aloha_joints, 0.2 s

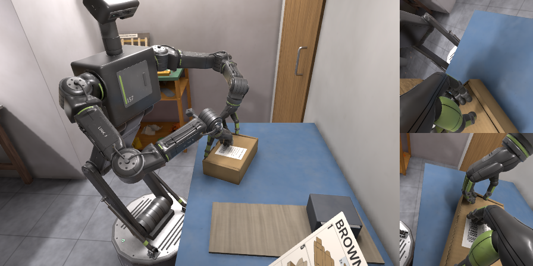R joints 58 16 -66 91 78 -73 -14, 405 65 92, -20 -4 -98, 13 99 -6, 96, tips 15 -12 123, 21 106 124, 4 107 125, -12 107 121, -28 104 102. L joints 73 50 -82 105 93 -89 -127, 423 205 90, 41 -13 -90, 91 6 41, 20, tips 15 -29 124, 21 -62 125, 4 -65 125, -12 -65 122, -27 -68 109. Torso joints 429. Base. Camera 798 -650 694, -46 71 -54, 86 51 -6
[1.272, 0.866, -1.425, 1.828, 1.623, -1.554, -2.213, 0.20, 0.015, -0.029, 0.124, 0.021, -0.062, 0.125, 0.004, -0.065, 0.125, -0.012, -0.065, 0.122, -0.027, -0.068, 0.109, 1.017, 0.274, -1.154, 1.592, 1.354, -1.280, -0.238, 1.00, 0.015, -0.012, 0.123, 0.021, 0.106, 0.124, 0.004, 0.107, 0.125, -0.012, 0.107, 0.121, -0.028, 0.104, 0.102, 0.429, 0.000, 0.000, 0.000]

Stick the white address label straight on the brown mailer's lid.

[1.260, 0.863, -1.432, 1.822, 1.608, -1.539, -2.218, 0.30, 0.015, -0.029, 0.125, 0.023, -0.081, 0.128, 0.004, -0.065, 0.125, -0.012, -0.065, 0.122, -0.027, -0.067, 0.109, 1.004, 0.341, -1.155, 1.641, 1.381, -1.295, -0.253, 1.00, 0.015, -0.012, 0.123, 0.021, 0.106, 0.124, 0.006, 0.111, 0.125, -0.012, 0.107, 0.122, -0.028, 0.105, 0.102, 0.428, 0.000, 0.000, 0.000]
